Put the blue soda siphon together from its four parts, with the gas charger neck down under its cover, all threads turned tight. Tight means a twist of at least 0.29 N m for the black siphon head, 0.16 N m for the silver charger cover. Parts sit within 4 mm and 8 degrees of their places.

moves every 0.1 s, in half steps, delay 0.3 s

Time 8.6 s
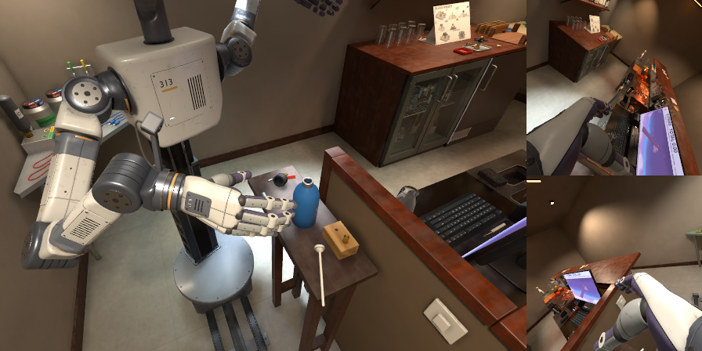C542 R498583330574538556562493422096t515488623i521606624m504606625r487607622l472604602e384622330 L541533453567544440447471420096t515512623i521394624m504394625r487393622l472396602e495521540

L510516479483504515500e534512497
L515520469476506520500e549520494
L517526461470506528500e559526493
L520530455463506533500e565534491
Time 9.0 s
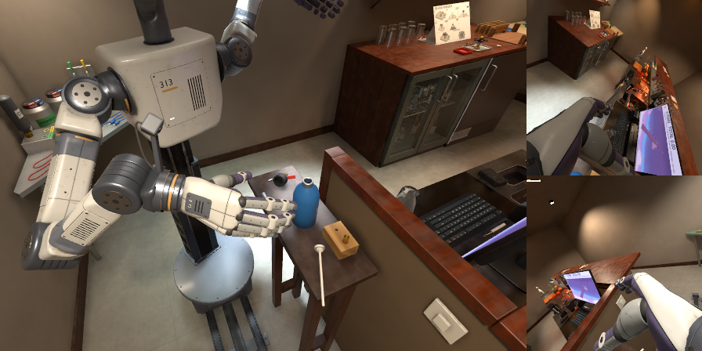C542 R498583330574538556562493422096t515488623i521606624m504606625r487607622l472604602e384622330 L541533451565543437447466422096t515512623i521394624m504394625r487393622l472396602e496522540

L520534451459504541500e571542490
L520538449454502548500e575554488
L520544447451498556500e577564488
L522546448447494562500e575576488
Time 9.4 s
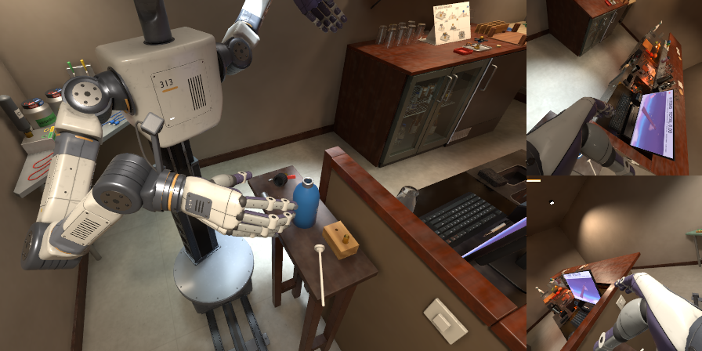C542 R498583330574538556562493422096t515488623i521606624m504606625r487607622l472604602e384622330 L545539442553539425454438436096t515512623i521394624m504394625r487393622l472396602e511529538

L524550448446488570500e575588486
L526552454447484578500e569602486
L530554458447480586500e561614485
L535556465448476590500e547622488
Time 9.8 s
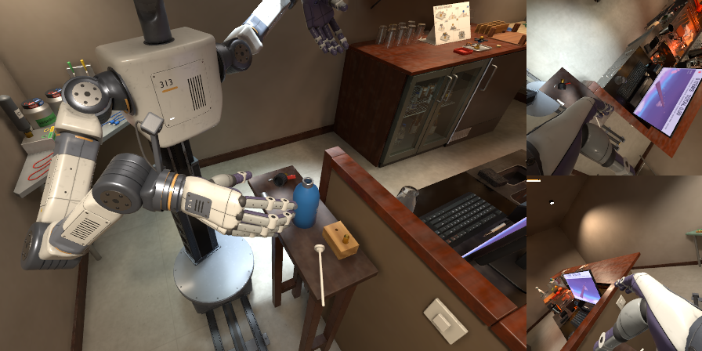C542 R498583330574538556562493422096t515488623i521606624m504606625r487607622l472604602e384622330 L548546432542531415482411459096t515512623i521394624m504394625r487393622l472396602e523539536

L541560471450470596500
L544564480454466601500
L547570490457466603500e503632492
L552576498461464605500e486632497
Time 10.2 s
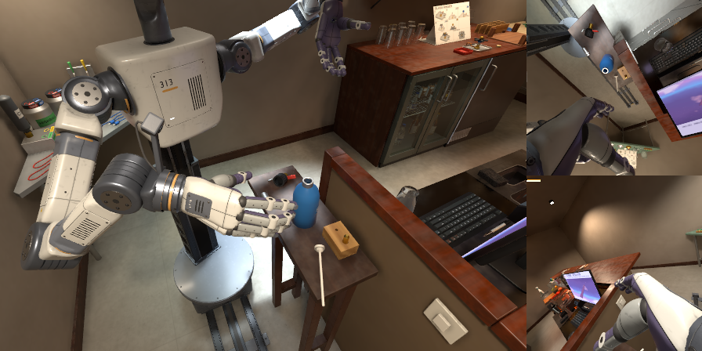C542 R498583330574538556562493422096t515488623i521606624m504606625r487607622l472604602e384622330 L555559423540521411548412501096t515512623i521394624m504394625r487393622l472396602e536567533

L555584511463460607500e468628503
L554590521465460605500e456622502
L556596531469460604500
L553602538470462602500
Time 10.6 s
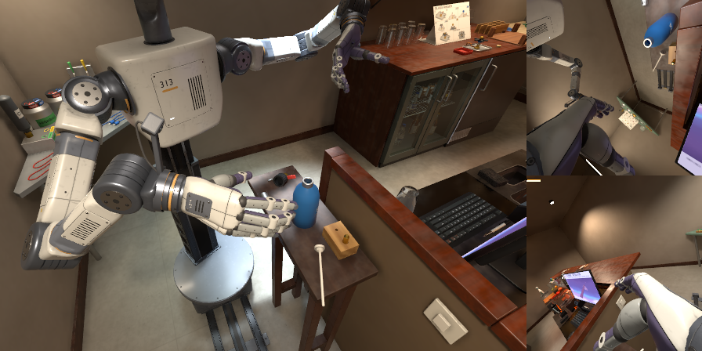C542 R498583330574538556562493422096t515488623i521606624m504606625r487607622l472604602e384622330 L564571421545526414586462533096t515512623i521394624m504394625r487393622l472396602e536587532

L548604546472462596500
L544606554474462590500
L537604559475464584500
L527602560478466576500
